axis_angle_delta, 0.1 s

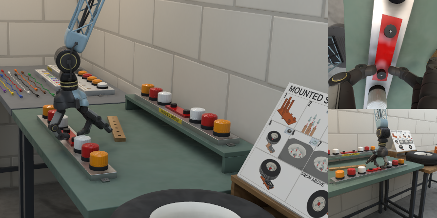R 470 43 887, 9 -2 -100, 99 -15 9, 27, tips 0 -26 158, 30 122 159, 0 24 160, -30 125 157. Camera -478 -1518 1448, 64 73 -24, 76 -65 5

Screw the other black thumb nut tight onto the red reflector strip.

position: -0.3 -0.7 0.0; rotation: 0.00 0.00 1.00 8.6; gripper: 2.7; thumb: 0.0 -0.1 0.0; index: 0.0 0.4 -0.4; middle: 0.0 0.0 0.0
